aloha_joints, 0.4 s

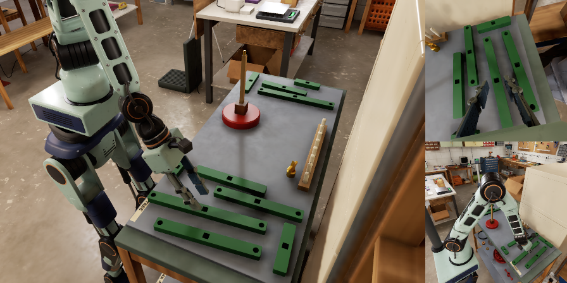R joints 37 28 10 131 -80 -11 48, 481 -153 79, 47 5 -88, 9 -100 -1, 42. Torso joints 438. Base. Camera 745 -622 707, -32 70 -64, 91 41 -1
[0.644, 0.484, 0.180, 2.280, -1.397, -0.191, 0.846, 0.31, 0.438, 0.000, 0.000, 0.000]

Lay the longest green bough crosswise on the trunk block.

[0.601, 0.520, 0.148, 2.260, -1.296, -0.197, 0.759, 0.31, 0.438, 0.000, 0.000, 0.000]
